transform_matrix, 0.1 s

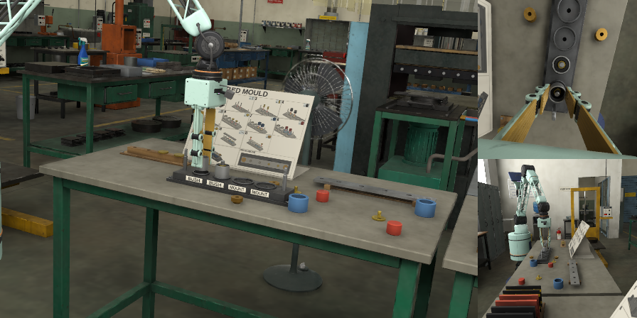R 420 -595 80, 0 0 -100, -100 0 0, 43. Base. Camera -1049 -1403 481, 88 41 -23, 44 -90 8
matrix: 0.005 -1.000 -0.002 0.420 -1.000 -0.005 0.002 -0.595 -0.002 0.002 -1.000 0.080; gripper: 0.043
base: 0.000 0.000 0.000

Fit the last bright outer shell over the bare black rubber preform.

matrix: 0.005 -1.000 -0.001 0.420 -1.000 -0.005 0.001 -0.595 -0.001 0.001 -1.000 0.075; gripper: 0.034
